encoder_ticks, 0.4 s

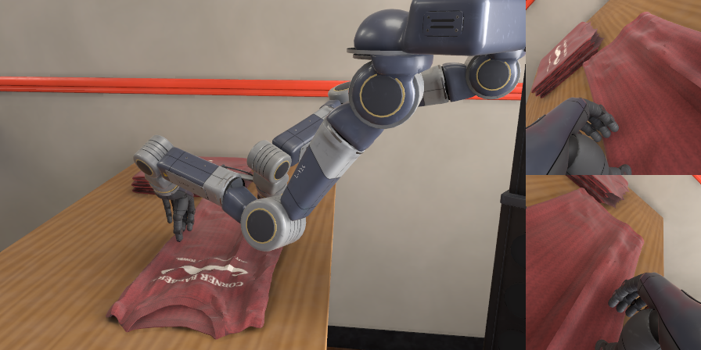R joints -27 74 -100 57 58 -103 144, 426 113 839, 3 2 -100, 57 -82 0, 47, tips 15 16 124, 21 77 125, 4 78 125, -13 78 122, -27 80 109. L joints 22 41 -15 62 43 -85 -62, 589 225 840, 0 0 -100, -57 82 0, 46, tips 15 -16 124, 21 -78 125, 4 -77 126, -12 -78 122, -28 -80 109. Torso joints 587. Base. Camera -335 941 1309, 66 -70 -28, -73 -68 0
1739,2891,915,2702,2707,879,3687,47,15,16,124,21,77,125,4,78,125,-13,78,122,-27,80,109,2303,2517,1874,2751,2538,1085,1339,46,15,-16,124,21,-78,125,4,-77,126,-12,-78,122,-28,-80,109,587,0,0,2048

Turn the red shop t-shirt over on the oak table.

1733,2874,911,2683,2696,896,3686,47,15,15,124,21,77,125,4,78,125,-13,78,122,-28,80,109,2301,2508,1875,2728,2538,1109,1320,47,15,-16,124,21,-77,125,4,-77,126,-12,-79,122,-28,-80,109,587,0,0,2048
